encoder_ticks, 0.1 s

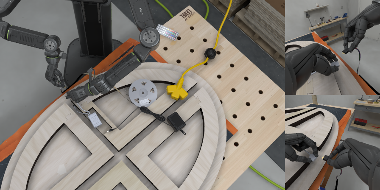R joints 71 41 -93 121 -154 78 -37, 512 -70 82, 29 52 -81, 77 -63 -13, 0, tips 13 31 104, 14 48 105, 5 38 53, -9 36 47, -18 35 43. L joints 75 29 -95 77 125 -34 -23, 549 -16 64, -28 -41 -87, -61 77 -17, 11, tips 12 -27 104, 22 -49 105, 6 -51 105, -8 -35 48, -18 -35 43. Torso joints 812. Camera 1195 257 1643, -39 4 -92, -5 100 6
2860,2513,985,3426,291,2936,1622,0,13,31,104,14,48,105,5,38,53,-9,36,47,-18,35,43,2901,2378,967,2925,3468,1663,1783,11,12,-27,104,22,-49,105,6,-51,105,-8,-35,48,-18,-35,43,812

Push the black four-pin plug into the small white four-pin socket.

2884,2487,953,3404,291,2943,1644,0,15,47,98,16,32,98,5,38,53,-9,36,47,-18,34,43,2968,2362,886,2937,3437,1686,1948,0,18,-61,85,16,-30,97,4,-34,96,-9,-35,47,-18,-35,43,812
